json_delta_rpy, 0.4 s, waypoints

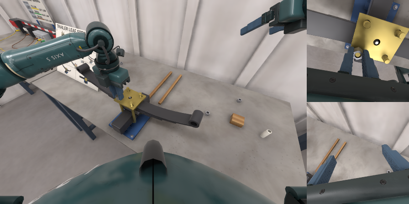R 540 -349 351, 75 12 -65, 14 -99 -2, 98. L 433 136 158, 0 0 -100, -48 -88 0, 18. Base. Head 0 48. Camera 108 -1 481, 67 0 -74, 0 -100 0

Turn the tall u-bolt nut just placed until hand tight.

{"right": {"position": {"x": 0.0, "y": 0.5, "z": 0.1}}, "left": {"position": {"x": -0.2, "y": 1.2, "z": -0.1}, "rotation": {"roll": 0.2, "pitch": 0.2, "yaw": -54.5}, "grip": 0.00}, "base": {"forward": -0.1, "left": 0.0, "turn_left": 0.0}, "head": {"pan": 0.0, "tilt": -0.1}}
